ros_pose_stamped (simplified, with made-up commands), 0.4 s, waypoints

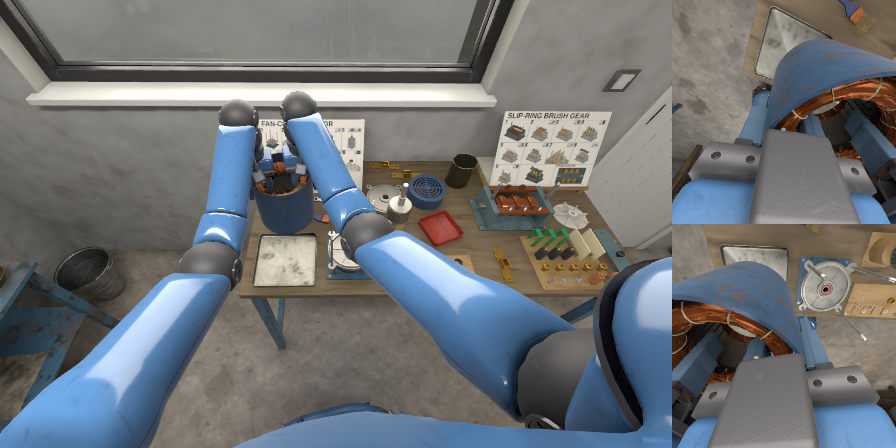R 691 -52 366, -2 1 -100, 2 -100 -1, 41. L 691 69 365, -1 -1 -100, 0 -100 1, 41. Base. Head -13 53. Camera 119 -3 950, 58 -14 -80, -22 -98 1
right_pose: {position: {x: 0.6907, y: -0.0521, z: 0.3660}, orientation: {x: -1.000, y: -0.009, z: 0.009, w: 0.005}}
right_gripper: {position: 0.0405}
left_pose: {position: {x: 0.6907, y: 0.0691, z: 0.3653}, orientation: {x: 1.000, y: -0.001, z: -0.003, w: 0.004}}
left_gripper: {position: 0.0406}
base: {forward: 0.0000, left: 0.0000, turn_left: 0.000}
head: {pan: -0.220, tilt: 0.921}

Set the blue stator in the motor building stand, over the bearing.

right_pose: {position: {x: 0.6819, y: -0.0615, z: 0.3825}, orientation: {x: -1.000, y: -0.004, z: 0.000, w: 0.002}}
right_gripper: {position: 0.0311}
left_pose: {position: {x: 0.6811, y: 0.0577, z: 0.3835}, orientation: {x: 1.000, y: -0.001, z: 0.000, w: -0.002}}
left_gripper: {position: 0.0310}
base: {forward: -0.0248, left: -0.0311, turn_left: -0.176}
head: {pan: -0.218, tilt: 0.920}
